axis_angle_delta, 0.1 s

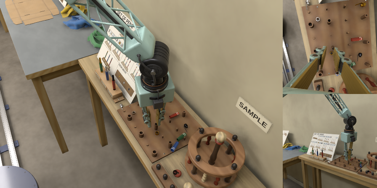R 809 -361 76, 8 10 -99, 95 -29 5, 25. Camera 453 -895 869, 35 61 -71, 87 -49 0

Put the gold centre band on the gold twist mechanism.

position: 0.8 -1.5 -1.5; rotation: -0.80 0.55 0.24 6.4
